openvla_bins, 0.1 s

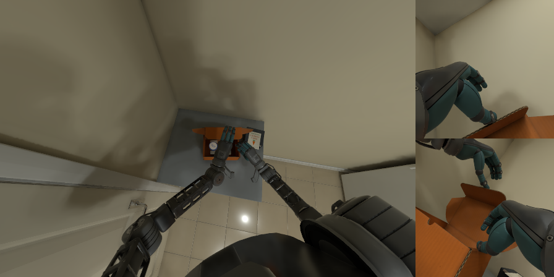R 187 56 841, -55 -43 71, -31 -69 -66, 26, tips 16 29 124, 21 70 126, 4 70 125, -13 70 121. L 113 -24 683, 31 -78 55, -7 56 83, 58, tips 16 -9 125, 21 -82 126, 4 -82 126, -12 -83 122. Base. Head -24 68. Camera 912, 0 -38 -93

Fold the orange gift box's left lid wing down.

128 128 128 128 128 128 105 128 127 128 128 128 128 128 128 128 128 128 128 129 129 139 122 126 129 186 128 128 128 128 128 128 128 128 128 128 128 128 128 128 128 128 128
